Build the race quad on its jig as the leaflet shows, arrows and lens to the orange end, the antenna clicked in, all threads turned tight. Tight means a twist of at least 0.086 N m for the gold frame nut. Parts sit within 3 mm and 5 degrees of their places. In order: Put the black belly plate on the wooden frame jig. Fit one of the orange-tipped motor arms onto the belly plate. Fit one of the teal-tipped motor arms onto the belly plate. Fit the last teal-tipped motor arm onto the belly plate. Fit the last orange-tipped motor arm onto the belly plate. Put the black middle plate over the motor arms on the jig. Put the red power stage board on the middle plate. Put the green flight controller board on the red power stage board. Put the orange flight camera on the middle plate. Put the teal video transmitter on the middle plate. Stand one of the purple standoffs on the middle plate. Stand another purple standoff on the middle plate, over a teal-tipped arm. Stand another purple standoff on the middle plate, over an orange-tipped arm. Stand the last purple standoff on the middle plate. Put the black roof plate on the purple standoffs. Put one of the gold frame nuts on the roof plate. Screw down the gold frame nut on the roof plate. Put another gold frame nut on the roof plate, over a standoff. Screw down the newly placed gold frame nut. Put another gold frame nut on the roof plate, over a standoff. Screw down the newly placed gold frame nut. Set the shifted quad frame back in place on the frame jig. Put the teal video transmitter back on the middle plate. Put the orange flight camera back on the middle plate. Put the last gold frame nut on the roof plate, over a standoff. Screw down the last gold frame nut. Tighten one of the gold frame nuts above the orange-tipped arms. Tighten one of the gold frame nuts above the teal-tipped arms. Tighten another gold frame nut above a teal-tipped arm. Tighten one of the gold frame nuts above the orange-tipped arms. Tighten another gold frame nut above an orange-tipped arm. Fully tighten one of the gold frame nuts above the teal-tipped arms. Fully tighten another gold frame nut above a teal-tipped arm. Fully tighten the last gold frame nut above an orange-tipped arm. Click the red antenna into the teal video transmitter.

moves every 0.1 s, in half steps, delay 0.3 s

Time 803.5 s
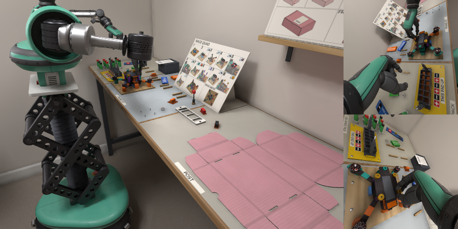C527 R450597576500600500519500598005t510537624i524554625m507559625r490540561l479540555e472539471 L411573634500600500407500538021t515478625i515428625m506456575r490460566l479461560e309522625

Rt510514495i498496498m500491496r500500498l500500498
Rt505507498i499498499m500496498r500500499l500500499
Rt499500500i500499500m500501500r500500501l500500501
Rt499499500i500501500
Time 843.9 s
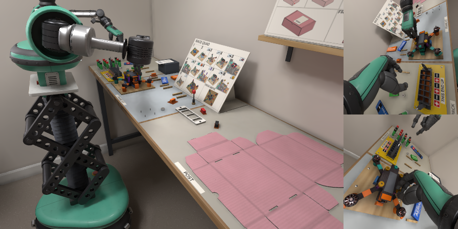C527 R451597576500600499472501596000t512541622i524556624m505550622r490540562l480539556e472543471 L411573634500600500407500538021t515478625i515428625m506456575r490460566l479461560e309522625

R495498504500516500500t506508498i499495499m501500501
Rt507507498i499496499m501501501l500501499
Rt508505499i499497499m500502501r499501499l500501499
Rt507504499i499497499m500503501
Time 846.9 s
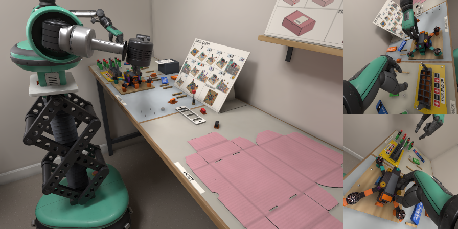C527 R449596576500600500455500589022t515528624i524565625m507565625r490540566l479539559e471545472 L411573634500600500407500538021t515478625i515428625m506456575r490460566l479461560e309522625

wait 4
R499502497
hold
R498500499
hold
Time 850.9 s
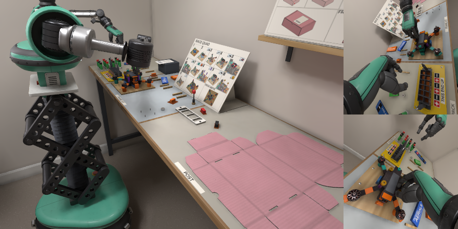C527 R450597576500600500454500589004t519541624i524565625m504555624r490540566l478539560e471545472 L411573634500600500407500538021t515478625i515428625m506456575r490460566l479461560e309522625

Rt494509495m502491495
Rt495506497m501495496
Rt495508498m501500500
Rm500504502
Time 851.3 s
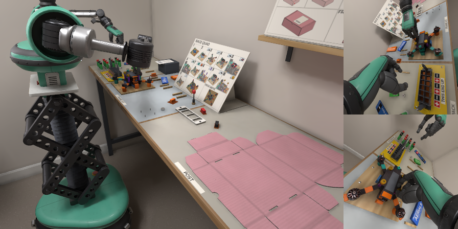C527 R451597575500600500454500589000t518542623i524565625m504548621r490540566l478539560e471545472 L411573634500600500407500538021t515478625i515428625m506456575r490460566l479461560e309522625

Rt501508499m500507504
Rt503510498m500508504
Rt505510497m500508504
Rt506510497m499508504
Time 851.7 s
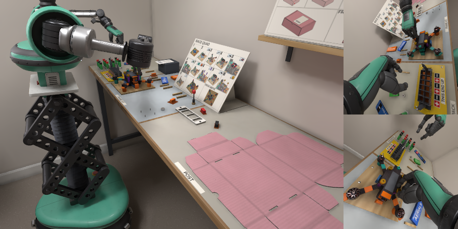C527 R451597576500600500454500589000t511542623i524565625m505546620r490540566l479539560e471545472 L411573634500600500407500538021t515478625i515428625m506456575r490460566l479461560e309522625

Rt502503498m499504502
Rt500498500m499501500
Rt500498500i500501500m500502500
Rt501498500i500502500m499504501
R490500502t501499499i500503500m499505501
Rt501496499i500505500m499509503
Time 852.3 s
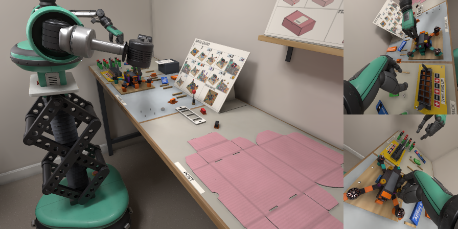C527 R451597576500600500454500589002t511540624i524565625m504547620r490540566l479539560e471545472 L411573634500600500407500538021t515478625i515428625m506456575r490460566l479461560e309522625

Rt502490499i500506500m501514504
Rt503490500i500503500m502515505
Rt503494500i500500501m502510503
Rt501499501i500498501m502503502
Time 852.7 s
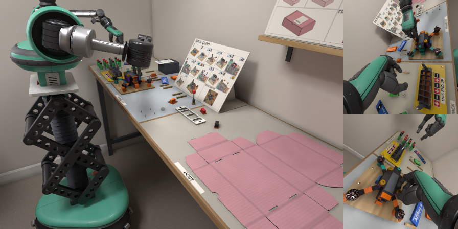C527 R450597576500600500454500589009t512536624i524569625m503552620r490540566l479539560e471545472 L411574634500600500407500538021t515478625i515428625m506456575r490460566l479461560e309522625

Rt500501501
Rt500502501m501499500
hold
Rt500501500i500498500
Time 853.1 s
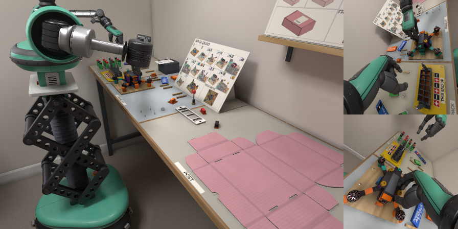C527 R449597576500600500454500589026t515527624i524571626m505566625r490540566l478539560e471545472 L410573634500600500407500538021t515478625i515428625m506456575r490460566l479461560e309522625

R501498498
R501496498i500497499
R500496500i500496499
Ri500496500
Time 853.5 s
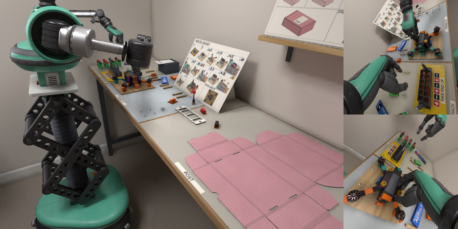C527 R449597576500600500454500589024t515529625i524570626m506565625r490540566l478539560e471545472 L411573634500600500407500538021t515478625i515428625m506456575r490460566l479461560e309522625

hold
Ri500499500
hold
R502500501500492500500
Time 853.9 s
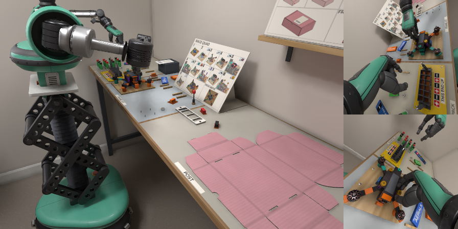C527 R449596576500600500454500589021t515529625i524566625m506565625r490540566l478539560e471545472 L411573634500600500407500538021t515478625i515428625m506456575r490460566l479461560e309522625

R504498500500480500500
R504498500500474500500
R502500501500472500500
R500500500500480500500e499498515
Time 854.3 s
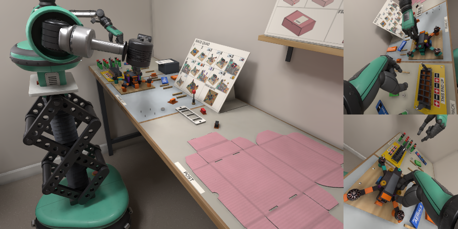C527 R450596576500600500450500587021t515529625i524565625m506565625r490540566l478539560e471545473 L411573634500600500407500538021t515478625i515428625m506456575r490460566l479461560e309522625

R500502500
hold
R500502500500500500500
R500500500
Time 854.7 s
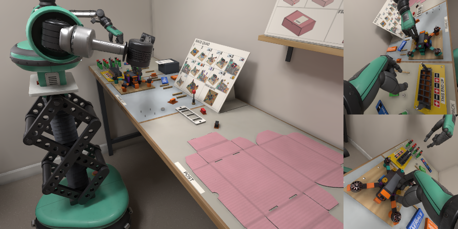C527 R450596576500600500436500577021t515529625i524565625m506565625r490540566l478539560e470546476 L411573634500600500407500538021t515478625i515428625m506456575r490460566l479461560e309522625

hold
Rt500502500i500499500m500499500
Rt500505500i500495500m500495500
R499502497t500505500
Rt500505500i500495500m500495500
Rt500501500i500498500m500499500
Rt500507498i500496499m500497499l501500499
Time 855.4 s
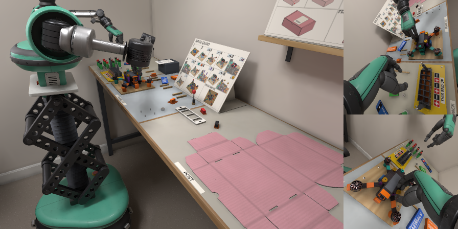C527 R450597576500600500436500577017t515531625i524564626m506563625r490540566l478539560e470546476 L411573634500600500407500538021t515478625i515428625m506456575r490460566l479461560e309522625

Rt500504500i500496500m500497500l501500500
R500502500500516500500t501507498i499497499m500497499
R498502499500538500500t501512496i499495498m500495498r500500498l500501498
R500502500500560500500t502517494i499492497m499493497r500500497l500500497
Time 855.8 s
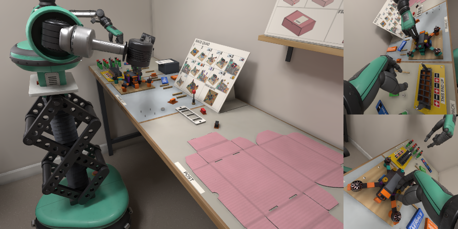C527 R450597576500600500436500577010t515534625i524560626m506559625r490540566l478539559e471546476 L411573634500600500407500538021t515478625i515428625m506456575r490460566l479461560e309522625

R497502501500578500500m499493497r500500497l501500497e502500471
R495500502500582500500r500500497l501500498e492530480
R494500503502570501500r500500497l501501498
R496500507503548499500t503508497i498497499m501497498r500500497l500500498
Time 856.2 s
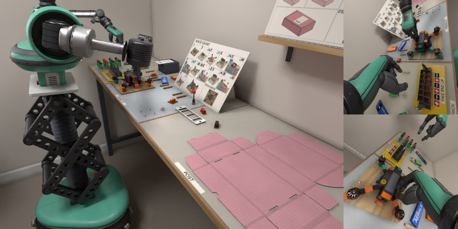C527 R450597576500600500458500591001t514539623i523555624m506556624r490540564l479540557e471545472 L411573634500600500407500538021t515478625i515428625m506456575r490460566l479461560e309522625

R494500511501524498500t501503499i497497499m501499499r500500497l500500498
Rt500501500i498498499m501502501r500501497l500500498
Rt500501500i499499500l500501498
R495500506500498500500t500501500m501504502r499502500
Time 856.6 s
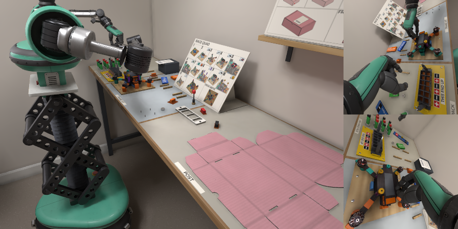C527 R450597575500600500506500600000t516545622i525555625m505551623r490540560l479540555e470549469 L411573633500600501407500538021t515478625i515428625m506456575r490460566l479461560e309522625

Rt500501500i499498500m501504502l500501500
Rt500501500i499499500m501503502r500501502l500500502
Rr500500502
Rr500499503l501499503
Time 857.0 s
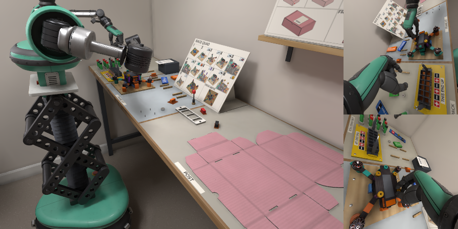C527 R451597576500600500510499600000t515540624i525556625m505552623r490541558l479540552e470549469 L411573634500600500407500538021t515478625i515428625m506456575r490460566l479461560e309522625

Rt500501499m501501500
Rt500502500r500499502
Rr500500502l500500501
Rl500500501
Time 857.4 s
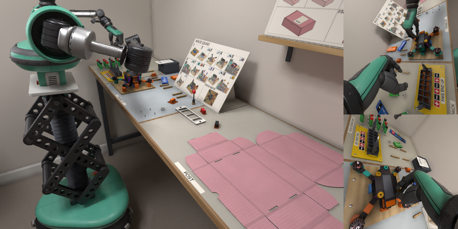C527 R450597576500600501510499600003t515538624i524556626m506555625r490541560l478540555e470549469 L411573634500600500407500538021t515478625i515428625m506456575r490460566l479461560e309522625

Rl500500501
hold
Rr500500501
hold
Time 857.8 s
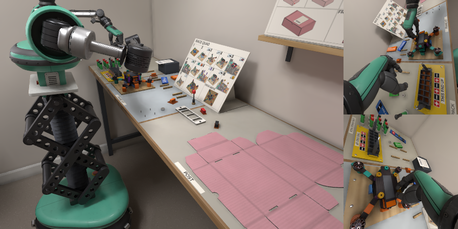C527 R450597576500600500509500600004t515538625i524556626m506557625r490541563l479540557e470549470 L411573634500600500407500538021t515478625i515428625m506456575r490460566l479461560e309522625

Rt500501499m500499500
Rl501500501
hold
hold
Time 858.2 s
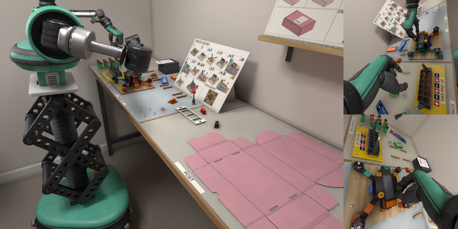C527 R450597576500600500509500600004t515538625i524556626m506557625r490541564l478540557e470549470 L411573634500600500407500538021t515478625i515428625m506456575r490460566l479461560e309522625

hold
hold
hold
hold
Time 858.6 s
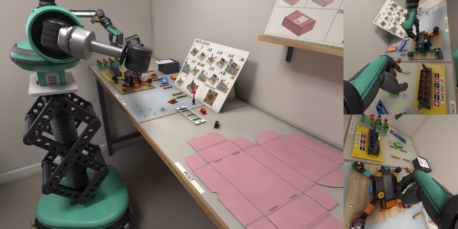C527 R450597576500600500509500600004t515537624i524556626m506557626r490541564l479540558e470549470 L411573634500600500407500538021t515478625i515428625m506456575r490460566l479461560e309522625

hold
hold
Rt500501500
Rt500499500i500503500m500502500r500500501
Rt500494500i500506500m500505500l500499501
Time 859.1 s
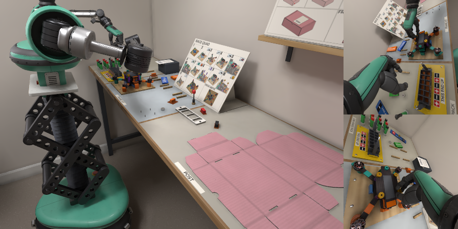C527 R450597576500600500509500600004t515537624i524556626m506557626r490541564l479540558e470549470 L411573634500600500407500538021t515478625i515428625m506456575r490460566l479461560e309522625

R498502499t500493500i500507500m500507500r500499502
hold
hold
R500500500
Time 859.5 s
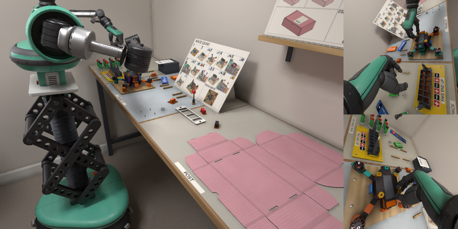C527 R450597576500600500509500600011t515534624i524560625m506561626r490541565l479539559e470549470 L411573634500600500407500538021t515478625i515428625m506456575r490460566l479461560e309522625

hold
Ri500501500
R500498500
R500496500
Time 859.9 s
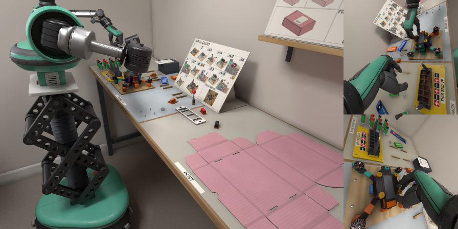C527 R450597576500600500509500600019t515530624i524563625m506565626r490540566l479539559e470549469 L411573634500600500407500538021t515478625i515428625m506456575r490460566l479461560e309522625

hold
hold
hold
R500498500500482500500t500499500i500501500
